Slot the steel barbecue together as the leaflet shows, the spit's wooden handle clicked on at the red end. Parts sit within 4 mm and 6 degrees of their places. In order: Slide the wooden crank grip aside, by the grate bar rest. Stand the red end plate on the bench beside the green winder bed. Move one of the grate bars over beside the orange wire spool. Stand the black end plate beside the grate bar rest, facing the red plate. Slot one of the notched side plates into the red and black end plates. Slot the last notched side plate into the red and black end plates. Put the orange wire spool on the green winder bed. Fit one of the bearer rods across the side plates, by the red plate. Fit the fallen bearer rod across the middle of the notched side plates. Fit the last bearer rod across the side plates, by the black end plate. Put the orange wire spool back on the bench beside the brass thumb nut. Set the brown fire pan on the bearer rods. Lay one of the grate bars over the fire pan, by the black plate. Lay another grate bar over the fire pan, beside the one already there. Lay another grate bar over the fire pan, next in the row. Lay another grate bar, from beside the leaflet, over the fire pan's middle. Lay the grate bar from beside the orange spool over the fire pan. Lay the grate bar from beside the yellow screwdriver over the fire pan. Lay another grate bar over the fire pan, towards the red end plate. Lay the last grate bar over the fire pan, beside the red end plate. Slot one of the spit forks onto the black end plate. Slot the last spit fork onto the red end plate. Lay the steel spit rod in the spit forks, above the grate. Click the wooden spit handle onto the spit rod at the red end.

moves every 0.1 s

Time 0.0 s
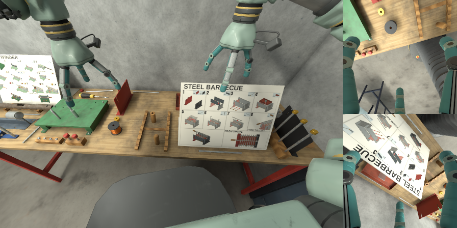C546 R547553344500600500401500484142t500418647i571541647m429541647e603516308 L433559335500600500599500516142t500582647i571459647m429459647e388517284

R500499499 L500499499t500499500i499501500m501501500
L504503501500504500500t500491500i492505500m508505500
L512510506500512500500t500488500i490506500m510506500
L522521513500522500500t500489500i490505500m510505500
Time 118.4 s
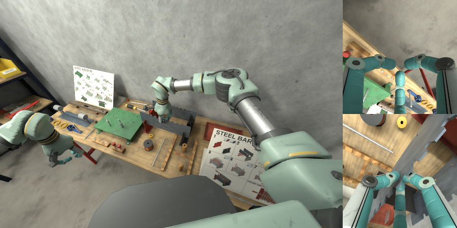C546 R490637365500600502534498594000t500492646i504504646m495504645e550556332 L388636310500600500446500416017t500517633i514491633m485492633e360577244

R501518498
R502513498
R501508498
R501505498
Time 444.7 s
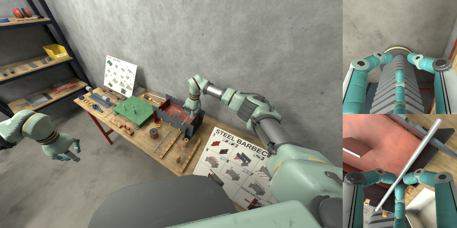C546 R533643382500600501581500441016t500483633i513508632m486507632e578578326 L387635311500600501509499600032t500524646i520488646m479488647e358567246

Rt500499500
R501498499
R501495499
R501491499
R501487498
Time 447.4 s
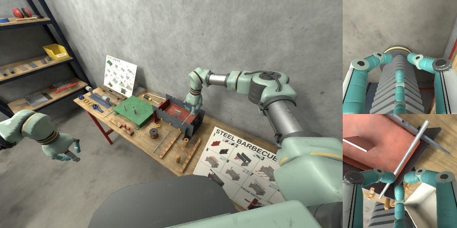C546 R534634380501600500579500439020t500482633i515509633m485509632e578556329 L387635310500600501509499600032t500524646i520488646m479488647e358567246

R537502472498521499500t500498500i502501500
R545502466498526498500
R551502462497530498500e547496480
R553502461497531498500
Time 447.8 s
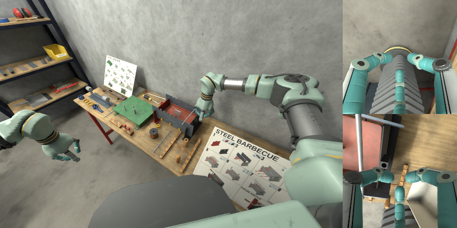C546 R549635369503600497556496417023t500481633i517510633m484510632e593555323 L387635310500600501509499600032t500524646i520488646m479488647e358567246

R553503462496532499500
R552504462496533499500
R552506462496535499500
R552508462496537500500
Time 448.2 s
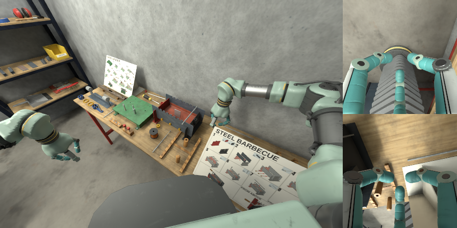C546 R568637356501600492518492402023t500481633i517510633m483510632e610555312 L387635311500600501509499600032t500524646i520488646m479488647e358567246

R553509462495539500500
R552509463495539501500
R552510463495539501500
R551510464495538501500
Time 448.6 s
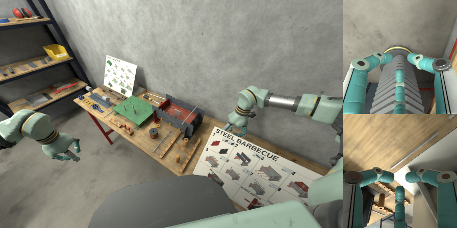C546 R586641343495599487471486405023t500481633i517510633m483510632e625558297 L387635311500600501509499600032t500524646i520488646m479488647e358567246

R544508469496534500500
R535506475497527500500
R520503485498516500500
hold
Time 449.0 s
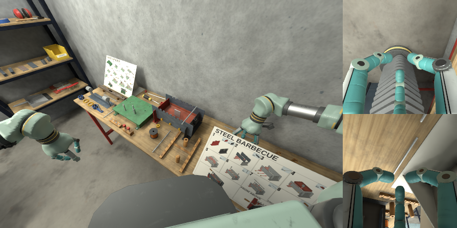C546 R597643335490599486444483419023t500481633i517510633m483510632e633560285 L387635311500600501509499600032t500524646i520488646m479488647e358567247

hold
hold
hold
hold
hold
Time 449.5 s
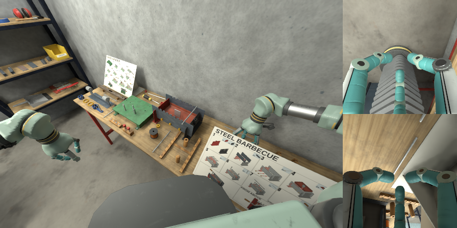C546 R597643335491598485444483419023t500481633i517510633m483510632e633560285 L387635311500600501509499600032t500524646i520488646m479488647e358567247

R496508496
R491520495
R484535492
R481544491
